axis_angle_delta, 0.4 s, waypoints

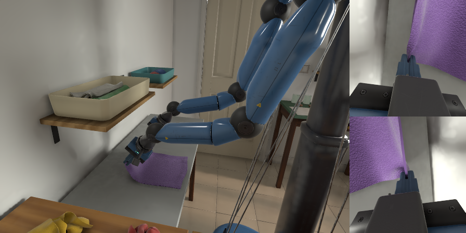R 625 -110 92, 63 17 -75, 77 0 64, 3. L 626 106 91, 63 -18 -76, -77 0 -64, 4. Base. Camera 277 789 577, 20 -92 -35, -98 -22 2

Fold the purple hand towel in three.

right position: -3.0 0.1 0.4; rotation: -0.02 -1.00 0.00 4.1; gripper: 0.0
left position: -3.1 0.0 0.4; rotation: 0.01 -1.00 0.00 4.1; gripper: 0.0
base: 0.0 0.0 0.0
